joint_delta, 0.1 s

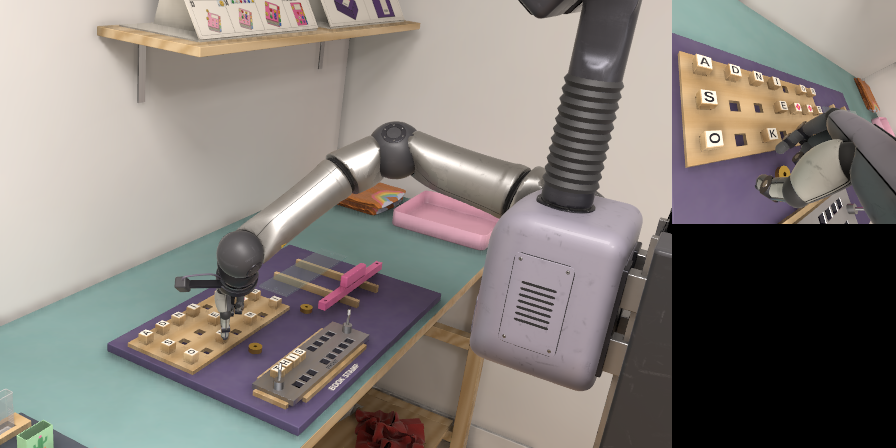R joints 101 6 53 80 77 78 -51, 552 -22 95, 0 0 -100, 61 -79 0, 17, tips 12 19 104, 13 60 105, 5 36 62, -8 34 55. Torso joints 810. Base. Camera -90 898 726, 41 -84 -36, -87 -48 11

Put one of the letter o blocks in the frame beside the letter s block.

R510539490540395348315499t500500500i500500500m500500500r500500500 B500500500
